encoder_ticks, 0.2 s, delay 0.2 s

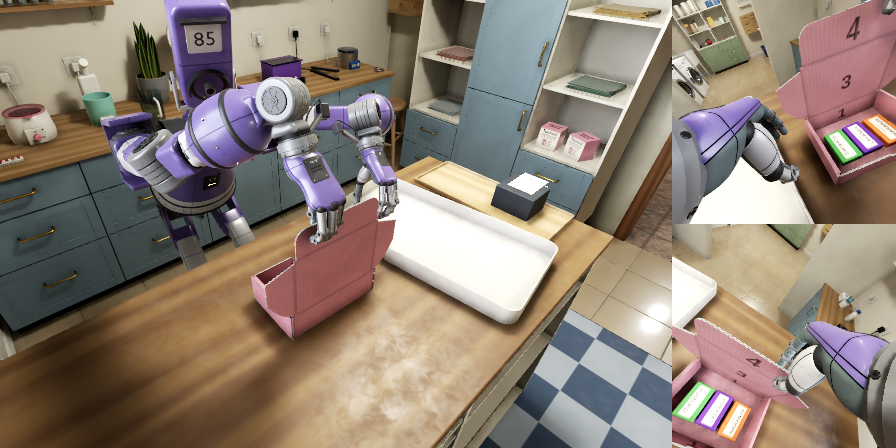R joints 141 6 -64 48 65 -99 35, 657 -31 265, -15 -1 -99, 99 4 -15, 13, tips 15 32 124, 21 61 125, 4 59 126, -12 63 121. L joints 119 63 -62 116 76 -78 60, 539 194 152, 1 -30 -95, -100 -5 0, 54, tips 15 -12 124, 21 -82 125, 4 -82 125, -12 -83 121. Torso joints 300. Base. Camera 1107 -360 685, -63 50 -60, 61 79 3
3651,2119,1315,2596,2792,926,2447,13,15,32,124,21,61,125,4,59,126,-12,63,121,3400,2769,1341,3370,2912,1165,2735,54,15,-12,124,21,-82,125,4,-82,125,-12,-83,121,300,0,0,2048

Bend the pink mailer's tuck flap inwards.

3615,2232,1293,2874,2748,971,2596,0,15,40,124,21,52,126,4,51,126,-12,57,121,3399,2769,1340,3371,2911,1167,2735,55,15,-12,124,21,-82,125,4,-82,125,-12,-83,121,301,0,0,2048
